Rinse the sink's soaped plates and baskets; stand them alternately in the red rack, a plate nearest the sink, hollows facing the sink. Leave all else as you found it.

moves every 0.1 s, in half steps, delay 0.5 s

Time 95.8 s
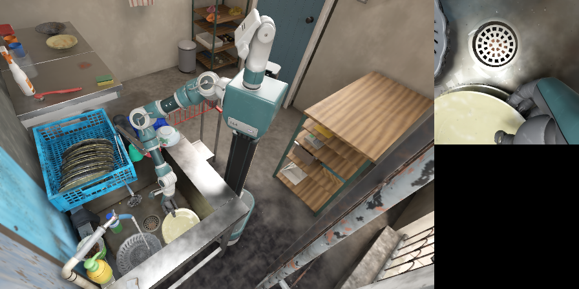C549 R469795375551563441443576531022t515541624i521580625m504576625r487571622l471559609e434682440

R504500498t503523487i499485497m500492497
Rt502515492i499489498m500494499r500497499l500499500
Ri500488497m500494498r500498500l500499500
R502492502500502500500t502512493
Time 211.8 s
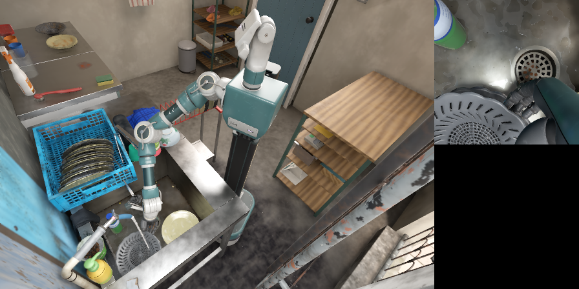C549 R437793346487568428489571569063t515511624i521588625m504589625r488590622l472556608e442689422

Rt500506500i500495500m500495500r500495500
R502502498500504502500i500495500m500495500
Rt500505500i500495500m500495500r500495500
R502504500500504500500t500504500i500495500m500495500r500495500
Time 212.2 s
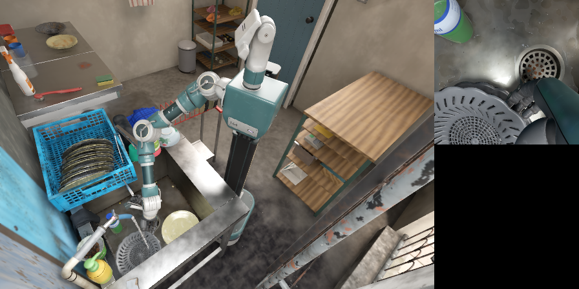C549 R437792346491566426486573567063t515511624i521588625m504589625r488590622l473556608e441688424

R502504498500504500500t500504500i500495500m500495500r500495500
R504506498500504500500t500504500i499500500m500495500r500495500
R504504498500504500500t500504500i500501500m500495500r500495500
R504504498500504500500t500504500m500495500r500495500
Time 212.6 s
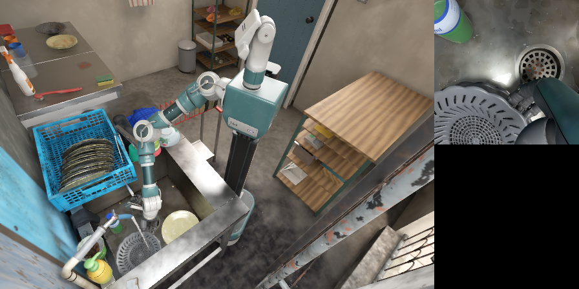C549 R437792346490566426486573567053t515516624i521583625m504585625r488585622l472560609e441688424

R504504496500504502500t500504500m500495500r500495500
R504504496500504502500t500504500m500501500r500495500
R504504496498506500500t500504500m500501500r500494500
R504504496498506500500t500504500r500494500
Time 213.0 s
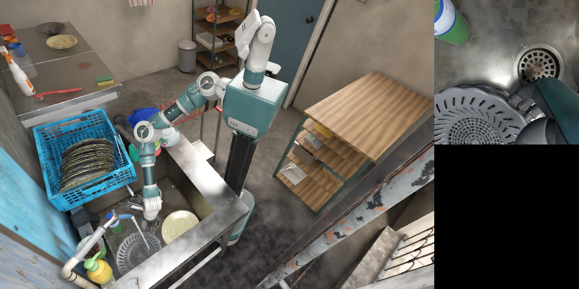C549 R437793346488567426488573568044t515521624i521581625m504578625r488579622l472560609e442689423

R504504496t500504500r500499500l500499500
R504504494500504500500t500504500
R504504494500506500500t500504500
R504504494t500504500l500499500
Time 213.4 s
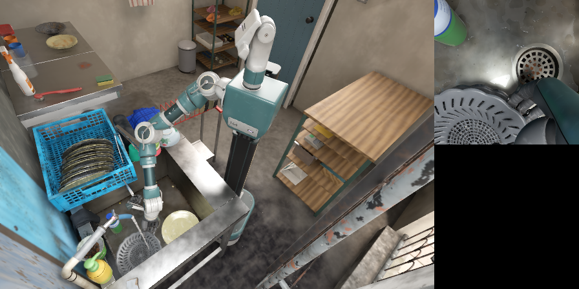C549 R437794346486567427489572569039t515525624i521581625m504577626r488573622l472560609e443689423

R504502494498504500500t500503500l500499500
R504502494498504500500t500504500
hold
R504500494t500503500
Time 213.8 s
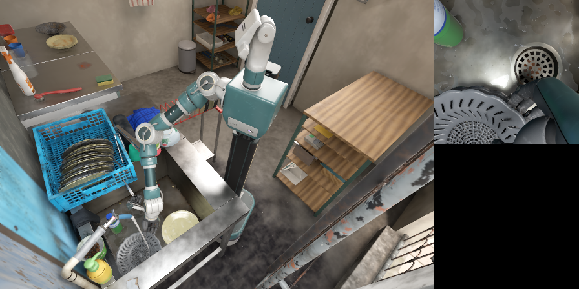C549 R438796347485567428491572569035t515529624i521581625m504577626r488572622l472561609e443690422

Rt500504500
hold
Rt499503500
Rt499503500
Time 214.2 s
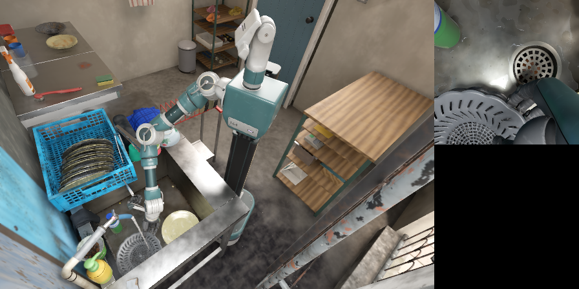C549 R438797347483568428492572569030t515534624i521581625m504577626r488572622l472561609e444691422

Rt500503500
Rt500504500
Rt501503499i500498500m500498500r500501499l500514500
Rt501511495i500492499m500495499
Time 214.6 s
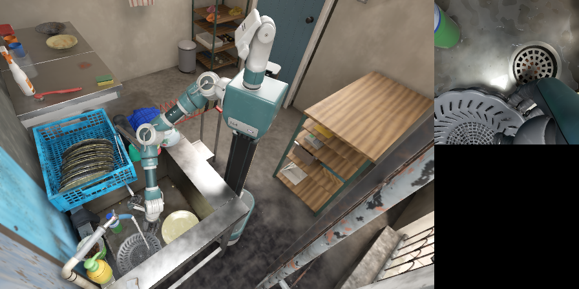C549 R438797347483567428492572569026t516538624i521581625m504578626r488572622l472561609e444691422

Rt503520490i499487499m500492498
R502500500500502502500t503525486i499483497m500490497r500496499l500502499
Rt502518490
Rt501510495i500490498m500495499
